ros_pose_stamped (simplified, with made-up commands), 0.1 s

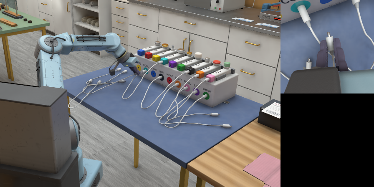R 672 -117 67, 21 -59 -78, -67 -67 33, 12. Camera -834 -489 706, 88 20 -44, 24 -97 2
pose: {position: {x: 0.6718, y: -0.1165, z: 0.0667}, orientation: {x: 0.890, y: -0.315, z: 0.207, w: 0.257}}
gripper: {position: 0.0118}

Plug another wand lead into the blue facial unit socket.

pose: {position: {x: 0.6834, y: -0.1443, z: 0.0614}, orientation: {x: 0.903, y: -0.251, z: 0.197, w: 0.289}}
gripper: {position: 0.0000}
